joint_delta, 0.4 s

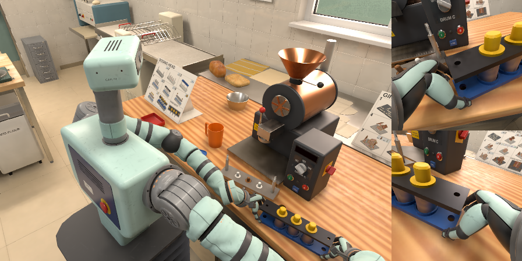R joints 12 66 -18 59 143 -66 -20, 422 -509 16, -6 55 -84, 99 11 0, 32, tips 11 8 105, 11 68 105, 6 38 53. L joints 71 -14 -90 60 37 -68 151, 396 -280 16, 6 -54 -84, -99 -12 0, 32, tips 12 -9 104, 13 -68 105, 6 -38 53. Torso joints 345. Base. Camera -247 -559 870, 58 58 -57, 70 -71 -1

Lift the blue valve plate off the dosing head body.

R505492497486498497492485t504532493i504470492m500500500 L483494506485482509487485t503468493i503529493m500500500 T501 B500500500
